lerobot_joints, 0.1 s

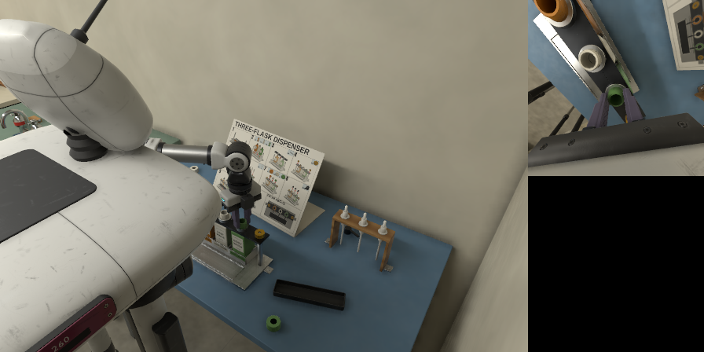R joints -79 104 79 136 73 88 51, 559 51 151, 0 1 -100, 95 -32 0, 26. Torso joints 628. Base. Camera -49 -482 852, 67 49 -56, 59 -81 -1
{"j1.pos": -79.2, "j2.pos": 103.6, "j3.pos": 79.3, "j4.pos": 135.9, "j5.pos": 73.0, "j6.pos": 87.8, "j7.pos": 50.8, "grip.pos": 24, "t1.pos": 627.6, "forward.pos": 0.0, "left.pos": 0.0, "turn_left.pos": 0.0}

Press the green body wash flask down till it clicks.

{"j1.pos": -79.1, "j2.pos": 103.2, "j3.pos": 80.7, "j4.pos": 136.3, "j5.pos": 74.3, "j6.pos": 87.2, "j7.pos": 50.6, "grip.pos": 1, "t1.pos": 627.0, "forward.pos": -0.1, "left.pos": 0.0, "turn_left.pos": 0.0}
